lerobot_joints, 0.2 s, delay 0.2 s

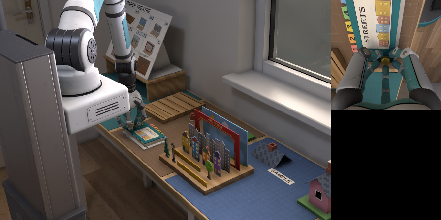R joints -39 57 109 0 14 -82, 418 287 39, 0 0 -100, -51 86 0, 33, tips 0 -24 146, 23 -7 146, 14 20 147, -14 20 146, -23 -7 146. Torso joints 847. Base. Camera -497 -1113 929, 55 71 -45, 77 -63 -5
{"j1.pos": -38.5, "j2.pos": 56.8, "j3.pos": 108.6, "j4.pos": 0.3, "j5.pos": 14.5, "j6.pos": -82.2, "grip.pos": 21, "thumb_x.pos": 0.0, "thumb_y.pos": -24.2, "thumb_z.pos": 146.5, "index_x.pos": 23.2, "index_y.pos": -7.2, "index_z.pos": 146.4, "middle_x.pos": 14.2, "middle_y.pos": 19.7, "middle_z.pos": 146.6, "ring_x.pos": -14.3, "ring_y.pos": 19.6, "ring_z.pos": 146.2, "little_x.pos": -22.7, "little_y.pos": -7.3, "little_z.pos": 146.1, "t1.pos": 846.8, "forward.pos": 0.0, "left.pos": 0.0, "turn_left.pos": 0.0}

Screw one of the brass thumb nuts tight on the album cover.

{"j1.pos": -38.6, "j2.pos": 56.9, "j3.pos": 108.5, "j4.pos": 0.1, "j5.pos": 14.6, "j6.pos": -129.8, "grip.pos": 21, "thumb_x.pos": 0.0, "thumb_y.pos": -23.7, "thumb_z.pos": 146.3, "index_x.pos": 23.1, "index_y.pos": -6.9, "index_z.pos": 145.8, "middle_x.pos": 14.3, "middle_y.pos": 20.0, "middle_z.pos": 146.8, "ring_x.pos": -14.6, "ring_y.pos": 19.9, "ring_z.pos": 146.3, "little_x.pos": -22.1, "little_y.pos": -7.2, "little_z.pos": 146.1, "t1.pos": 846.8, "forward.pos": 0.0, "left.pos": 0.0, "turn_left.pos": 0.0}
